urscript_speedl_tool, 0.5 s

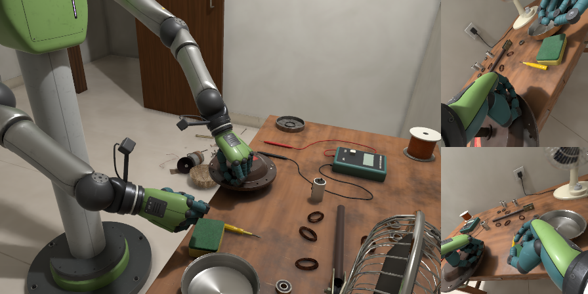R -42 497 618, 53 51 68, 80 -3 -60, 5, tips 18 33 107, 18 61 108, 6 44 74, -10 40 66, -22 39 59. L 41 552 765, 6 100 -6, -61 9 78, 0, tips 18 -35 106, 19 -55 108, 7 -44 71, -9 -40 63, -21 -39 58. Camera 1318, 1 50 87, 100 -1 0

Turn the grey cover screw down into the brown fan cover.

speedl(in_tool([0.000, 0.000, 0.000, 0.00, 0.00, 0.00]), a=5) # right
rq_move(242) # right
set_thumb([0.000, 0.000, 0.000]) # right
set_index([0.000, 0.000, 0.000]) # right
set_middle([0.000, 0.000, 0.000]) # right
set_ring([0.000, 0.000, 0.000]) # right
set_little([0.000, 0.000, 0.000]) # right
speedl(in_tool([-0.001, 0.001, 0.000, 0.01, -0.09, -0.99]), a=5) # left
rq_move(249) # left
set_thumb([-0.002, 0.003, 0.001]) # left
set_index([-0.002, -0.004, 0.000]) # left
set_middle([-0.002, 0.000, 0.003]) # left
set_ring([-0.002, 0.001, 0.002]) # left
set_little([0.000, 0.000, 0.002]) # left
